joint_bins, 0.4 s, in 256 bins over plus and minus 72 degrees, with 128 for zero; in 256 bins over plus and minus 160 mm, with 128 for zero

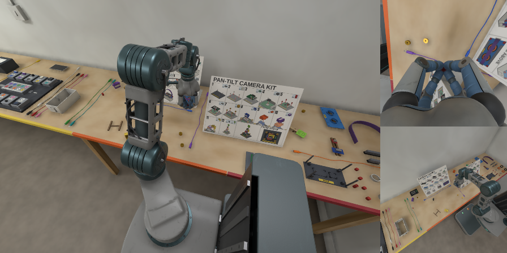R joints 50 46 14 102 -1 64 23, 135 -496 156, 1 0 -100, -46 -89 0, 7, tips 0 -13 156, 13 0 156, 0 13 156, -13 0 156. Torso joints 553. Base. Head -74 50. Camera -39 89 720, 17 -62 -77, -96 -27 0

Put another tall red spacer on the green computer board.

142 136 118 140 129 126 77 0 128 128 128 128 128 128 128 128 128 128 128 128 128 128 128 128 128 128
